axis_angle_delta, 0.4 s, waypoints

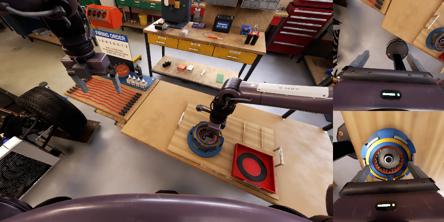R 451 -211 125, -1 0 -100, 92 -39 -1, 110. L 451 241 404, 0 0 -100, 0 -100 0, 110. Base. Camera 133 3 693, 62 2 -78, 3 -100 0

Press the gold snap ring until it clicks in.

right position: 0.0 0.1 -1.7; rotation: 0.13 -0.99 0.00 0.4
left position: -0.1 -0.1 0.1; rotation: 0.66 -0.75 0.10 0.1
base: 0.0 0.0 0.0
